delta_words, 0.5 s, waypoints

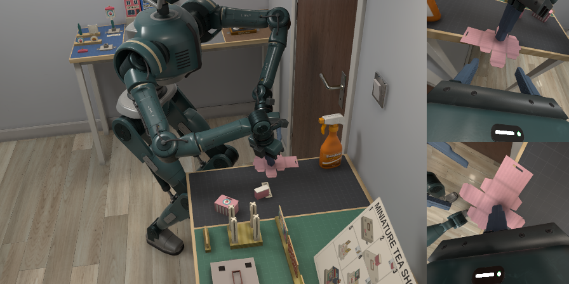R 132 1045 1281, 20 96 21, 71 1 -71, 0. L 127 1048 1384, 1 50 -87, -100 -1 -1, 81. Base. Camera 1060, -4 59 80, 100 6 0

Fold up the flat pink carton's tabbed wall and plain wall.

R down 8 tipaway 0 open 1 L right 2 down 29 near 48 tipaway 0 B500500500
